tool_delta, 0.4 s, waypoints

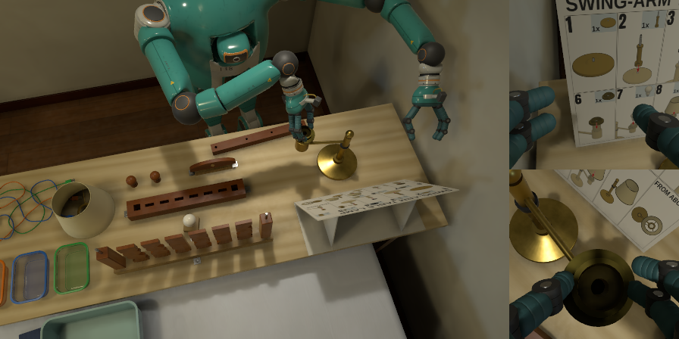R 165 972 602, 34 87 -35, -53 -13 -84, 41, tips 0 -24 149, 12 37 146, -12 33 150. L 519 946 566, 3 61 -79, -100 0 -3, 60, tips 0 39 145, 12 -38 147, -12 -38 147. Base. Camera 1217, 0 90 43, 100 0 0

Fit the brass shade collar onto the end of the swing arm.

R494498509500500500485t500507499i500500500m500489498 L499500500t500500500i500500500m500500500 B500500500
